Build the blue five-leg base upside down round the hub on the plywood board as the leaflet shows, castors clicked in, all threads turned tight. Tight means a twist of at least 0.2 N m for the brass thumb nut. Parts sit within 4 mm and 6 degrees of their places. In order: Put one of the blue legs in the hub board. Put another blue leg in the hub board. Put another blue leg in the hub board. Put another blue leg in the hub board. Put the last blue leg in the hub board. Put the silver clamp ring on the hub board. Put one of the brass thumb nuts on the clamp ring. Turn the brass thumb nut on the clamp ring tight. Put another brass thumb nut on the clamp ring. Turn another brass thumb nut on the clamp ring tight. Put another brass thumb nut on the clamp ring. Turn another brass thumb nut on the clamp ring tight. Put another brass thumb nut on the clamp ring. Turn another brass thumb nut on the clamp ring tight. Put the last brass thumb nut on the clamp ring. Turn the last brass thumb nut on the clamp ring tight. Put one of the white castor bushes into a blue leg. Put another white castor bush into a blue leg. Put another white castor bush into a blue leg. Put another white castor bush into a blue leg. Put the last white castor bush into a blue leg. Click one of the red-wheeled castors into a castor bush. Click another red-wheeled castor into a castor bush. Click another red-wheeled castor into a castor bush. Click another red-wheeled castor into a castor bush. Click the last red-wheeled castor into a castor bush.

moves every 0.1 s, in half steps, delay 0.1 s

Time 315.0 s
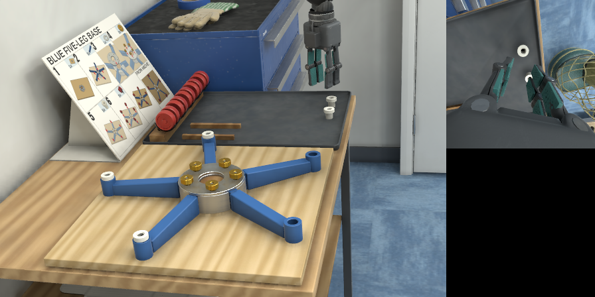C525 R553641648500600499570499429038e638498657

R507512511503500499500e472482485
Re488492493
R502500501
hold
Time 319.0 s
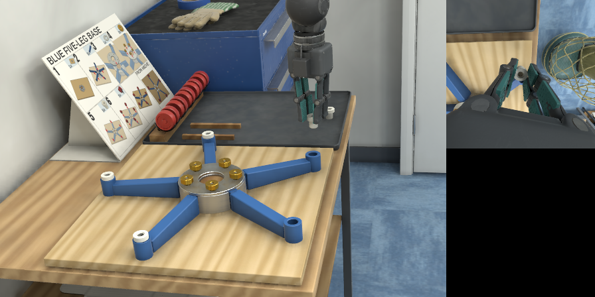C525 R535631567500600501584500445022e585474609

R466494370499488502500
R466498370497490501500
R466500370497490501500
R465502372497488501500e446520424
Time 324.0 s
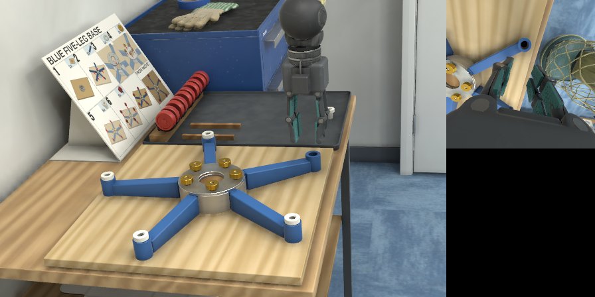C525 R531632550499600499594500466038e577476603

R533502625503496499500
R530502625503496499500e580516591
R530504625503496499500
R532508626
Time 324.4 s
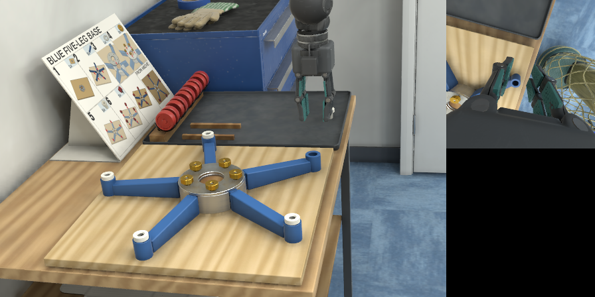C525 R538632577499600500595500469038e594479624

R532510626503496499500e585526575
R531512624503496499500e586532573
R533516625503496499500e583532564
R531520624e575532554
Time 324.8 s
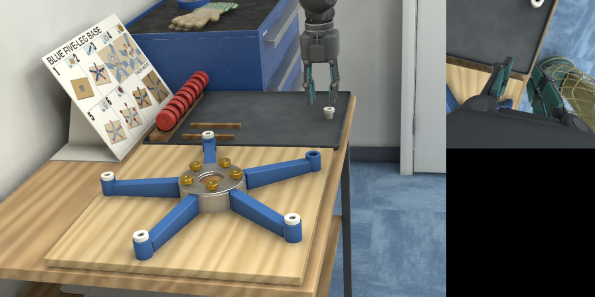C525 R545634604499600499596500472038e614485642

R527524614503498499500
R523528595
R517530570e521524523
R508528543
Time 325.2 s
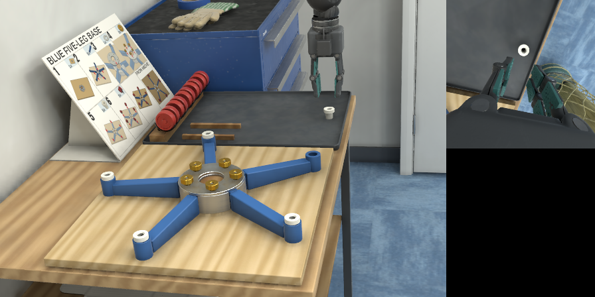C525 R552639627499600499596500473038e629493652

R503522521
R502510508
hold
hold
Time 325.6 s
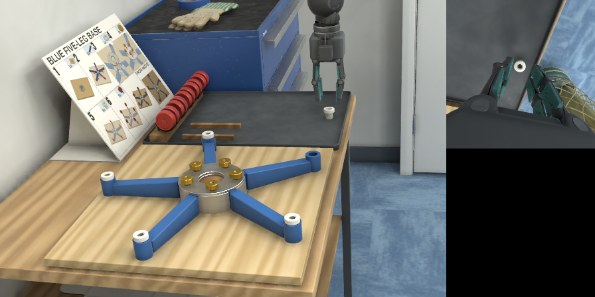C525 R553644634500600500596500473038e629496654

hold
hold
hold
R497508501
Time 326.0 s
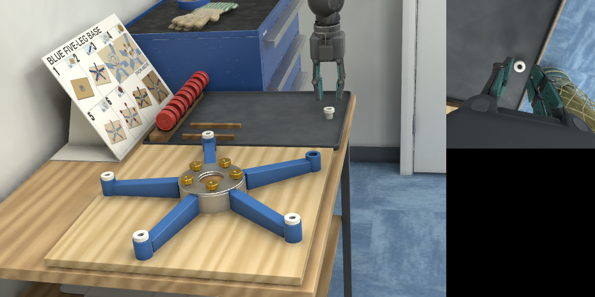C525 R553644634500600500596500473038e629495654

R496518500
R496532500499500497500
R498538499e476524508
R501534498
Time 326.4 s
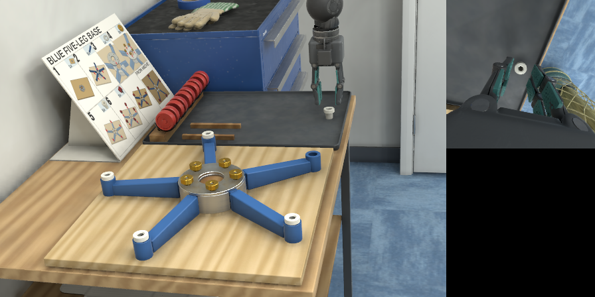C525 R552648634500600500596500473038e625498655

R501522498
R501510498
hold
hold
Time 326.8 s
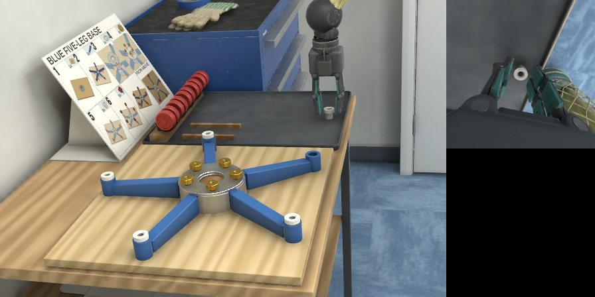C525 R552653634501600500596499473038e622501656

R500498500499500502462
hold
hold
hold
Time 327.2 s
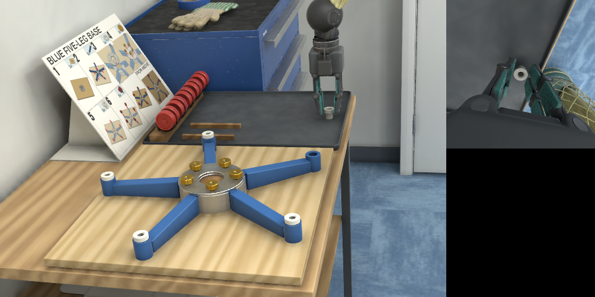C525 R552653634500600499596500473024e623501656

R499496497
R498480492
R494464480
R486452447e492466476
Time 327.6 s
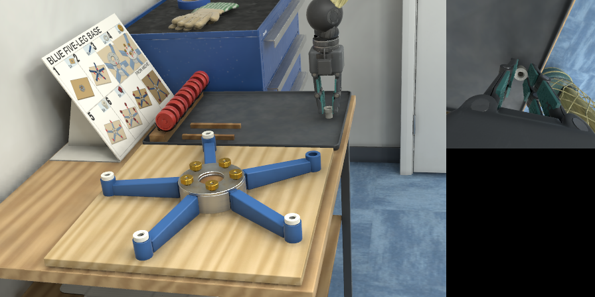C525 R552652633500600499596500473023e623500655

R481450414e470462465
R474454391e451458455
R471460380e440462448
R470466375e435466442
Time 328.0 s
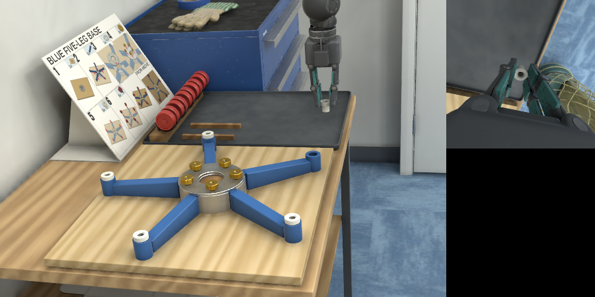C525 R548642617500600500596500473023e617491648

R470468375e432468438
R468472374e430470435
R470476372499500502500e426474430
R470486372e421480422
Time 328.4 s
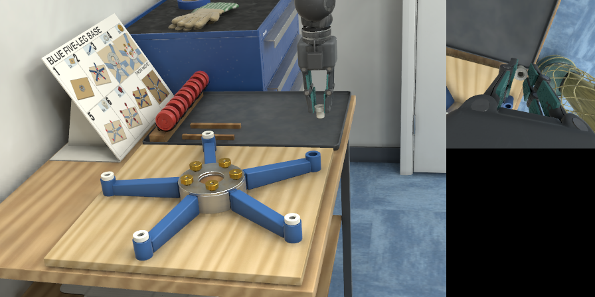C525 R541635590500600501596500473023e601483633

R469496376e419486418
R472510390e423498423
R477520412
R486526444
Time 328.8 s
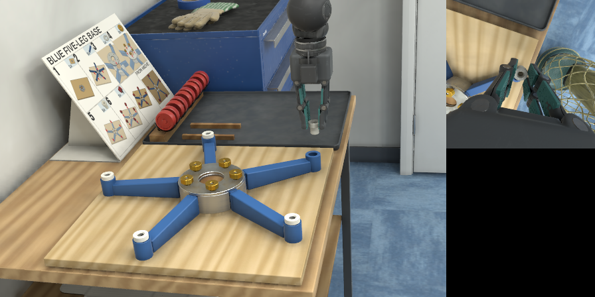C525 R535634565500600501596500473023e583479615

R494524472
R497516489
hold
hold
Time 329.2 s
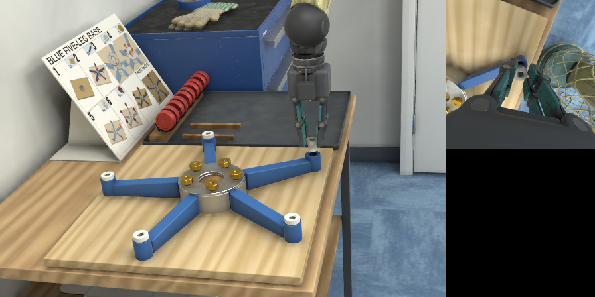C525 R533639557500600500596500473023e575481607

R500498500
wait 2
R500500500
R500502504
R500502507
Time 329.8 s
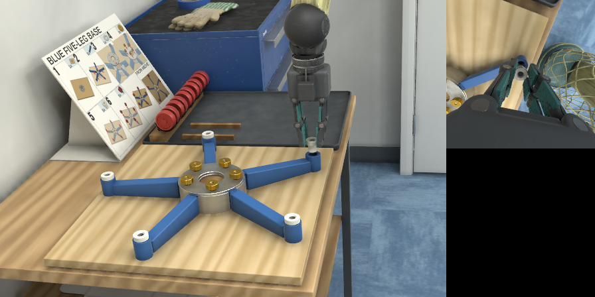C525 R533639557499600500596501473023e575481607

R500504507
R500508504
R502510501
R500510500
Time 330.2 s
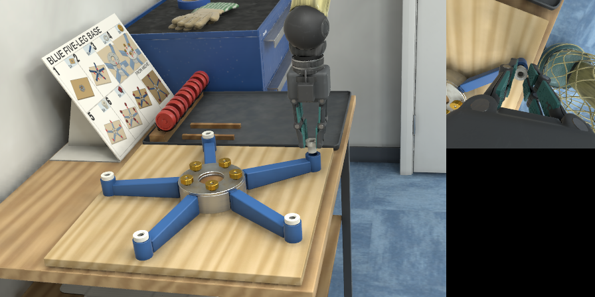C525 R533640558499600500596500473023e575481608

R500510500
R500512500
R501512498
R501510498
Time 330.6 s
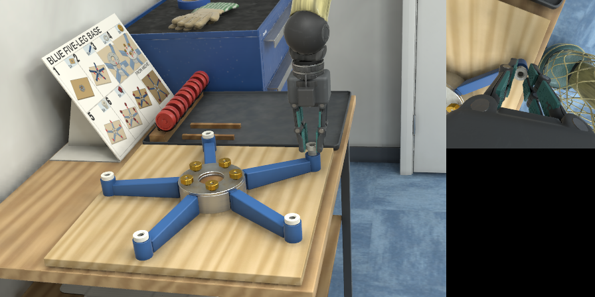C525 R533643558500600500596500473023e573482606

R500510500
R500510500
R500508500e493506503
hold
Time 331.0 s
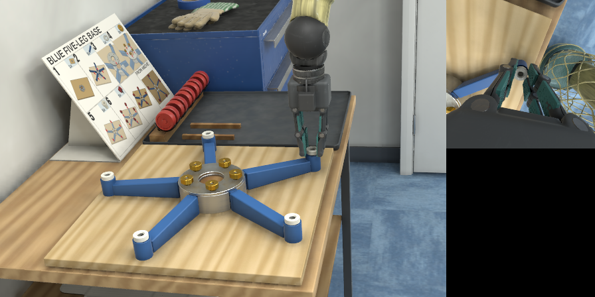C525 R533645558500600500596500473023e570483604

hold
hold
R501500498500500500531
hold
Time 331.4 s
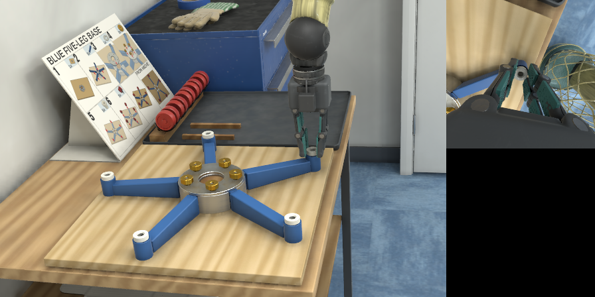C525 R533645558499600500596501473023e570484605

hold
hold
hold
hold
R499488502
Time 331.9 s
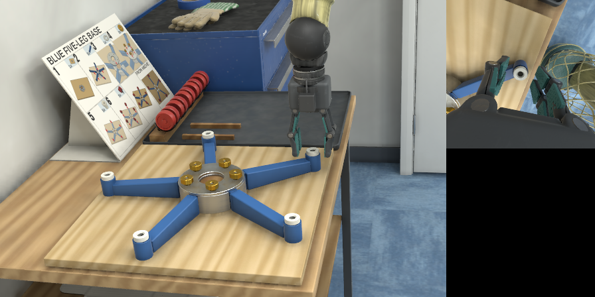C525 R533645558499600500596501473054e570484605

R497470505
R487458525500504500500
R473456554500510500500
R462464580501532498500e552502564
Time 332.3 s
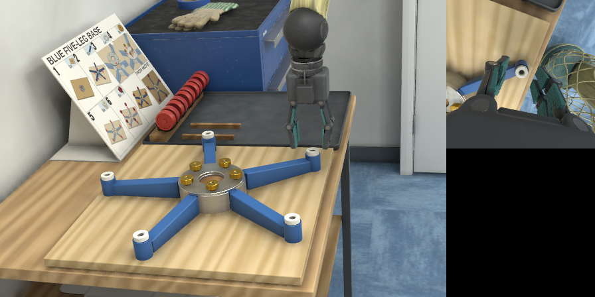C525 R532640560499600500596501472054e575482609

R453470593501562498500e543498544
R452476591503582499500e530490516
R458480582503590499500e517486496
R462486575503594499500e504484486
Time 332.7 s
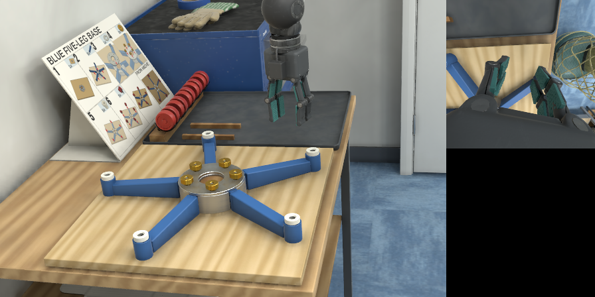C525 R523633579500600500577500436054e585481620

R462488575503594499500e498486480
R462488575503594499500e494488480
R462488575503594499500e491492480
R462488575503594499500
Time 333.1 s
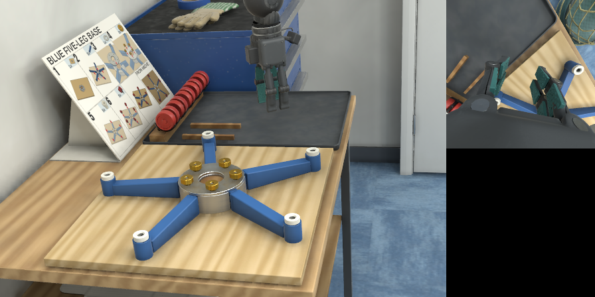C525 R515630596501600500517500401054e586479617

R462492575501592498500
R462492575501592498500
R464492576501594498500e478504482
R463492574502594501500e476508485
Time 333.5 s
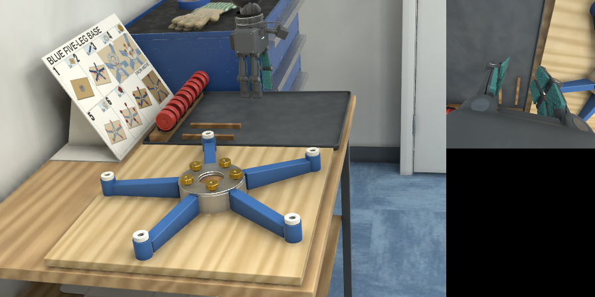C525 R507628612502600498449500414054e582479613

R463494574502592501500
R462494575500592500500
R462494575500594500500
R462496575500594500500e464520482
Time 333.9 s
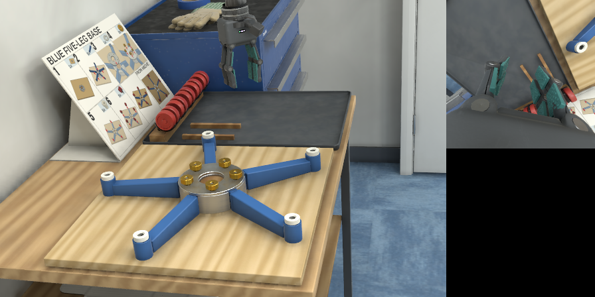C525 R499627629501600497405500468054e577481610

R462496575502592501500e463524484
R464498576502592501500e461528483
R462498575502594501500e458532481
R462498575501594503500
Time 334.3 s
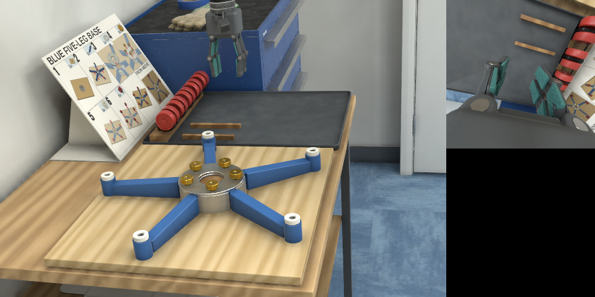C525 R491626646499600496407501538054e568487607

R462500575501592503500
R465502575502592501500
R463504574502594501500
R460508579502592504500
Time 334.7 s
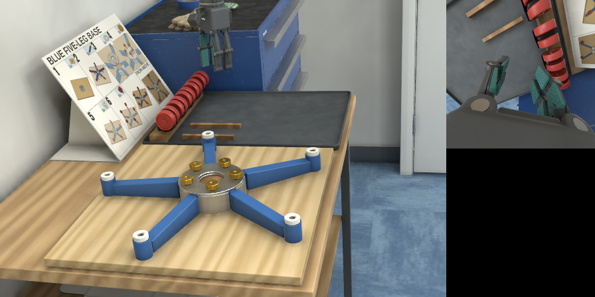C525 R483626662496600497454501589054e558496603

R455512590502590504500e455576507
R457518591502574501500e461588525
R459526583502546501500
R469532563502522501500
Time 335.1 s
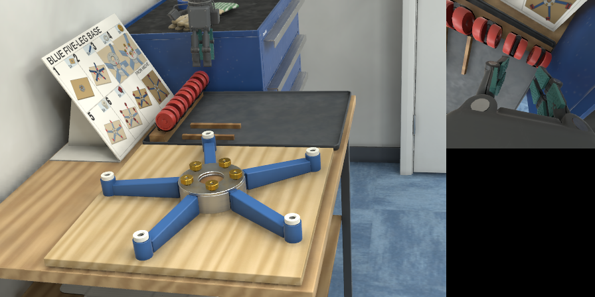C525 R473629681495600500517501598054e548512605

R483530539
R494520517
hold
R501500498
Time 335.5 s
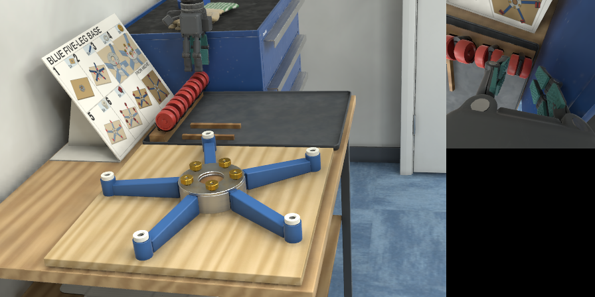C525 R469635691495600501527501596054e546525611

hold
hold
hold
hold
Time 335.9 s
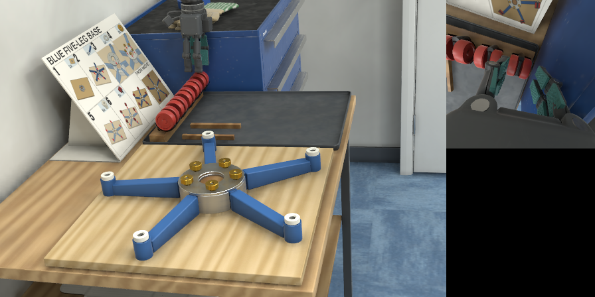C525 R469635691495600501527500596054e546525611

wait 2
R500500496
R502504494
R500512493502500501500
R499522494
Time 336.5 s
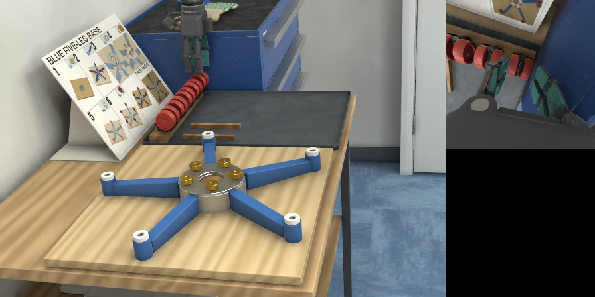C525 R469636690495600501527500596054e546525611

R498534499
R497540501
R498536499
R499524497
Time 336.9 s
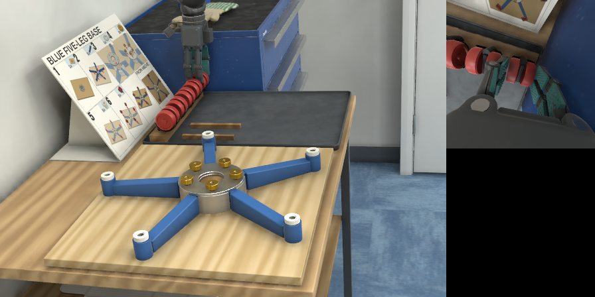C525 R468644690494600502527500596054e544529611

R501510498
hold
hold
hold
R501498498500500500460
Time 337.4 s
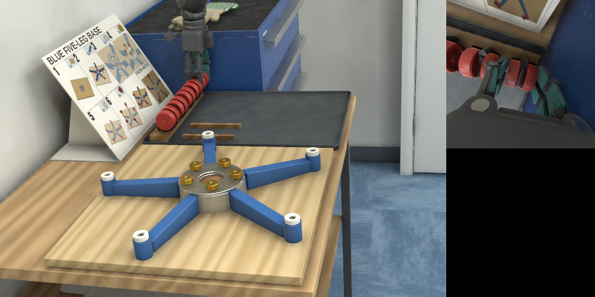C525 R468646690494600502527500596054e544531611

R501498498500498500460
R500498500500500500460
R500498500500500500490
R500496500500500500490
